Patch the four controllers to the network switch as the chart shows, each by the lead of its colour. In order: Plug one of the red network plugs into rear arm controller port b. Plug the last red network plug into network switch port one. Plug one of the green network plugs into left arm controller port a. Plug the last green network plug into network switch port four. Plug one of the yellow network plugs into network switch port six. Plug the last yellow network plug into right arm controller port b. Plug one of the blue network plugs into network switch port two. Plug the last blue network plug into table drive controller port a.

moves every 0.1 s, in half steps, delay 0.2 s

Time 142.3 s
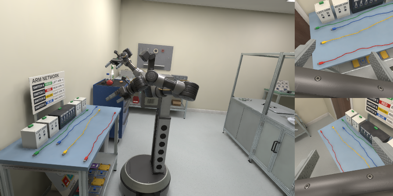C516 R414537612462548421410499543110e422517724 L445577491421560512539534586110e561548479

hold
B500500502
B500500509
B500500518
B500500528
L502500499 B500500536
B500500544
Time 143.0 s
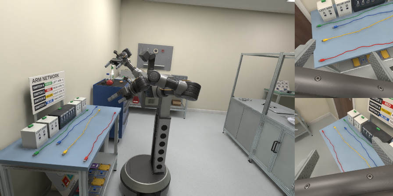C516 R414537608466548419408499539110e418517720 L451577488421560508535534587110e568548481

R501500498 L502500499 B500500551
B500500558
B500500564
L502500501 B500500571
R502500499 B500500575
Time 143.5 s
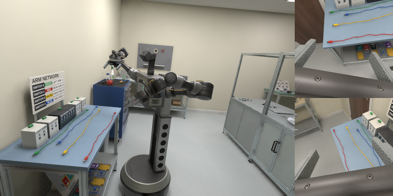C516 R419537587483548414402499520110e400517698 L479577477421560492517534593110e595548494

L502500501 B500500579
B500500580
B500500582
B500500582
B500500582
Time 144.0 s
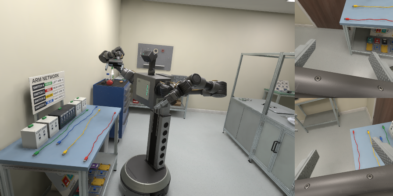C516 R436537557511548413401499487110e383517660 L528578473427560467486534593110e629549523

B500500580
B500500579
B500500575
B500500570
B500500565
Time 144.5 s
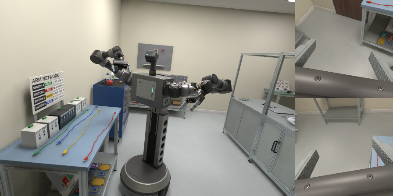C516 R456537538534548419408499461110e378517619 L567578481438560449462534586110e653549560

B500500558
B500500552
B500500545
B500500537
R498500501 L498500499 B500500528
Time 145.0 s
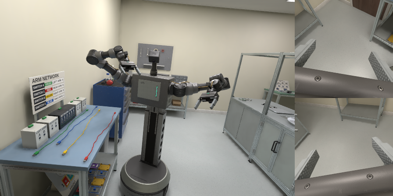C516 R475537527550548428418499443110e382517590 L596578495451560437445534576110e663549590

B500500519
L496498499 B500500510
R496500501 L496498499 B504500503
B516500499
R497500497 B532500499
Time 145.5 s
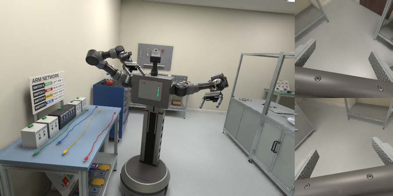C516 R481537525555548431422499437110e383517581 L603577500455560434440534572110e664548599

B545500499
B551500499
B552500499
B544500500
B530500500
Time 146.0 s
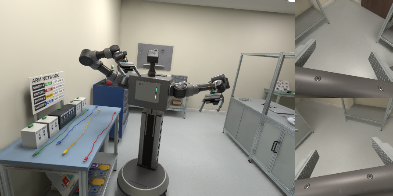C516 R471538499555548431422500438110e376517560 L594578474455561435440533573110e657548577

B514500500
B504500496
B499500487
B499500476
L495502496 B500500466
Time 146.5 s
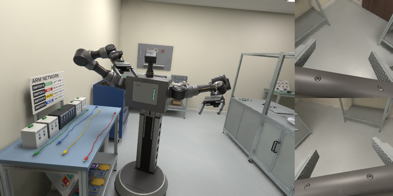C516 R469537496553548430421499439110e373517554 L591577469454560435441534573110e654548567

L493502494 B500500457
B500500448
R499498504 L499498502 B500500441
B500500435
R498500501 B500500429
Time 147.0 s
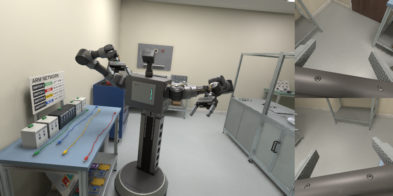C516 R453537504541548422412499453110e368517577 L568578456443560444455534583110e648548542

B500500424
L496500499 B500500422
R499500502 B500500420
B500500418
B500500420
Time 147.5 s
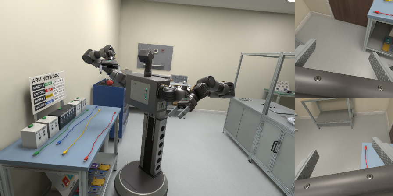C516 R430537523517548414402499480110e369517617 L527578444430561462480534592110e628548504

B500500423
B500500427
B500500430
B500500436
L502498501 B500500445
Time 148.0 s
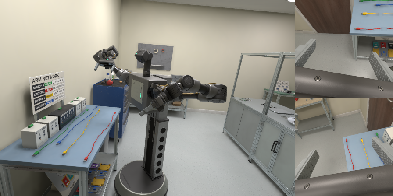C516 R412537550490548413401499511110e382517655 L481578445422561486509534594110e598548473

B500500453
L502500499 B500500461
B500500470
R501500498 L502500499 B500500480
R501500498 L502500499 B500500490
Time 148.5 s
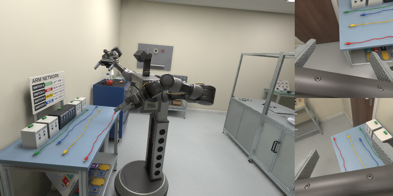C516 R407537564477548415403499526110e395517675 L459577450420561498523534591110e577548460

R501500496 L504500499
L502500499
hold
hold
hold
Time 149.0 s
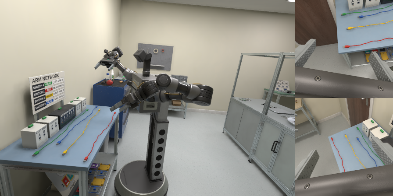C516 R407537565476548415404499527110e396517677 L458577451420560498524534591110e575548459

R499506504504508499500 L491516502501500498500
R498514508509516496494 L481536501503500497494
R497526512517528492500 L465566500506498493500
R496538515522538490489e547428461 L450590500509498492495
R494546521522546488500e567412457 L439604503512496489500
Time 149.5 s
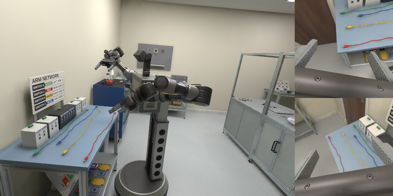C516 R406540567469554421407500537104e399512673 L455584451422562499524531592104e571550455

R495548526521550485495e576412453 L437606503512494487494
R494548527519552485500e574422446 L436604504511490484500
R496550530517552484495e572432440 L434604504509488484493
R497552530515552484500e556450435 L434598506509484482500
R498554529513552483495e538468432 L437590503512480481493
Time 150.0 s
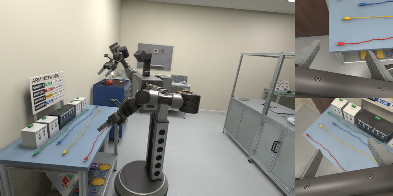C516 R405552573449570451431501573089e416492661 L438611452430571501521519596087e548558439

R500558529511554482500e540472433 L439582503512476481500
R501558532509554484495e537476436 L443576504512472479493
R503560534506554485500e520488437 L446564505512466479500
R505562535504554485495e501502438 L451554505512460479493
R505564535502554486500e492510441 L457544504512456481500
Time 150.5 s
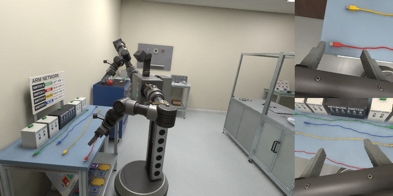C516 R405569581445582486477501597074e425485645 L422633452445584496498504600067e518574430

R505566535499554487494e489514445 L463534504512456481493e398516506
R506568535499556489500e499508448 L472524502511454484500e410494507
R510568536499556489495e498510449 L479516502510452486494e424482509
R512568539498554491500e484520454 L485514502509452490500e435480510
R512572539498556491494e469532458 L487510501509452492495e443474511
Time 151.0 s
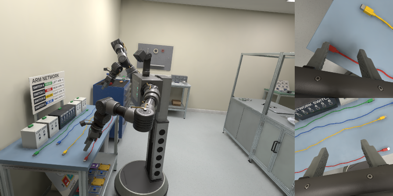C516 R407586590453587512526501597063e424488630 L414641453461591487459496591053e494578432

R511574541498556493500 L492508500506454493500e449474510
R512576543499556496494 L496506499506454495495e455468510
R516578546499556498500 L501504498504454495500e455468512
R520580547499556498494 L505502497503454497496e457462512
R521582550499556498500 L507502498501452498500e458464515
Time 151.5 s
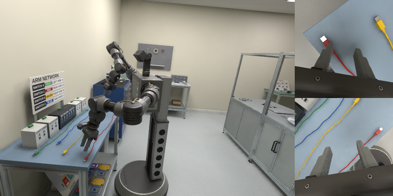C516 R410606601468590530569500572045e414498620 L413643452473594478426494567039e481570434

R520584554500556500494 L507504496499452498495e455464518
R523588559502556501500 L509504496497452497500e452462522
R526592560502556501494 L514506496494452498496e449456527
R530590563504554501500 L516506494492452498500e450460527
R531586565504550501495 L516504494493454496500e449466531
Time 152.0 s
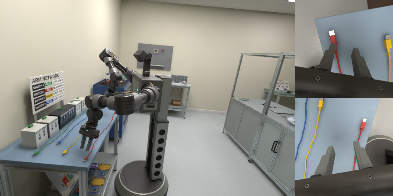C516 R415626614484589542594500535033e400516614 L415644452485594468406496534030e470561439

R529574558504542501500 L514504496493462496500e459472526
R525562549504534499500 L514504496493470496497e464480525
R517542534504522499500 L511504497494480498500e477486516
R511526520502514501500 L507502498498488499500e487488511
R506510508
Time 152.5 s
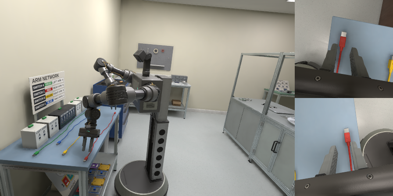C516 R421644628500587549600500501028e388536615 L419645450498591460400500504027e460554445

R503502503500502500500 L502500501500498500500
hold
hold
hold
R500500500
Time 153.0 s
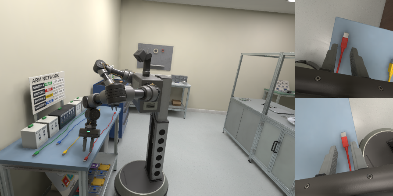C516 R422645629501587549600500498028e387538616 L419645450499591459400500501027e459553445

R501502502 L501502498
R502514509 L498516491e498502501
R504526516 L497532482501500498500e495502503
R503534518e481554509 L495544480e495512503
R502536515e477566516 L496546484500502500500e495522503
R502532509e484554512 L498538493
R501524504 L499526498
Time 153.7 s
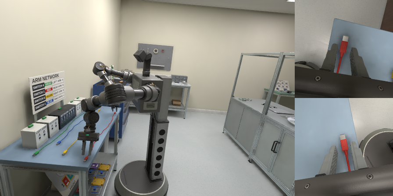C516 R423651632501587549600500498028e384548618 L419652447500592460400501501027e458556446

L502514501
R500504500 L502514501
hold
R499500498502500501472 L502514501502500499474
hold
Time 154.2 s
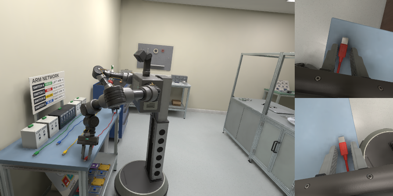C516 R423655633501587549600500498028e383552618 L418656446499591459400500502026e457557446

R499500498500500500500
R499500498
hold
hold
hold
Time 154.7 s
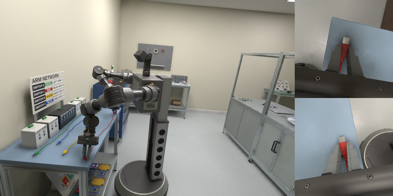C516 R423655633501587549600500498013e383552618 L418656447499591459400500502013e457557446

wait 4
R497500497
hold
hold
R499500498
hold
R499494498500496500500 L501510498502502499500
R497482495501492498500 L501504498502506499500
R493466490501482498500 L496486501502514499500
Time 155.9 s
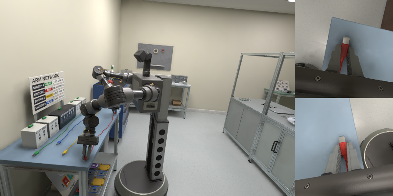C516 R423654632500587549600500500013e383552618 L418656446499591460400500503013e458557446

R484454483500472500500 L488460505502526501500
R475450472500462500500e531436465 L478444512500534500500
R464456458500460500500 L471444523500536500500
R453470441500460500500 L458462531500536500500
R439486424500460500500 L445482538500536500500
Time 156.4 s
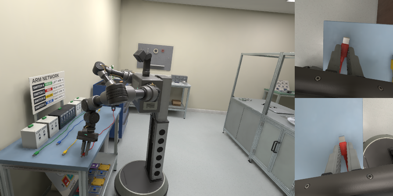C516 R418644626489587548597500524013e389539612 L414646449490592461403500525013e461551445

R431496415500460500500 L438494540500536500500
R428500410499460502500 L437498544502536501500
R429500409499458502500e522492467 L439498547501536502500
R431500407498458501500e522494469 L439500547501536502500e470498525
R430500405498458501500e516498473 L439500547499536502500
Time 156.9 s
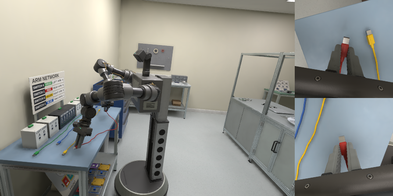C516 R401642605473587541582499557013e394535605 L399644459479592467416500554013e454550449

R427502406498460499500e517502471 L437498546500536500500
R427502406500460500500e514506475 L436500548500536500500
R427502406499460502500e514508475 L437500546502536501500
R430502405498458501500e503518484 L439500547501536502500
R430502405498458501500e495528490 L439498547501538502500
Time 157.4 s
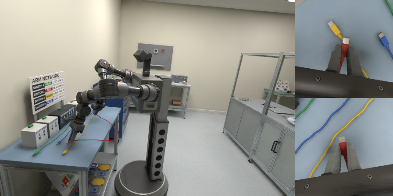C516 R381642578460587528554499584013e398536598 L381644472469592477440500580013e446550456

R431502407498460501500e490538493 L440500549499536502500
R430502405498460501500e492538493 L438500549500536500500
R430502403498458501500e489546495 L438500549500536500500
R432502403498458501500e492548491 L439498547500536500500
R436500411498464501500e495550488 L444498544501536502500
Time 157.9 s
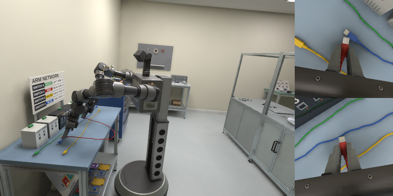C516 R366642556453587513524499597013e397545595 L367644483463592487466500594013e439551464

R442500419498470501500e499554483 L450498542501536502500
R450500434498480501500e504552478 L459500534499534502500
R459502447499490502500e517542471 L467500528500530500500
R471502463e518534472 L475500520500520500500
R482502476e517520478 L483498514502512501500
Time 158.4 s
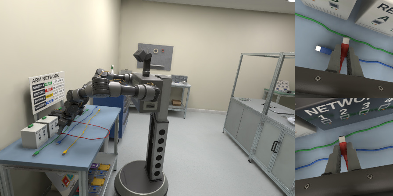C516 R352642537452588501502499600013e398557590 L354644492460592499496500600013e433553470

R491502487 L491498508
hold
hold
hold
hold
